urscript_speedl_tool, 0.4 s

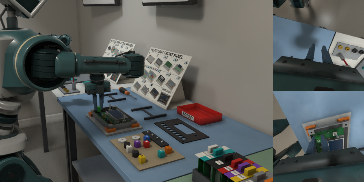R -181 453 1315, 0 100 0, 89 0 46, 17. L -384 377 1599, 0 100 -1, -47 0 88, 23. Base. Camera 507, 0 27 96, 100 0 0

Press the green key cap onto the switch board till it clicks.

speedl(in_tool([0.000, 0.001, 0.038, 0.00, 0.00, 0.00]), a=5) # right
rq_move(255) # right
speedl(in_tool([0.000, 0.000, 0.000, 0.00, 0.00, 0.00]), a=5) # left
rq_move(201) # left
set_base([0.000, 0.000, 0.000])
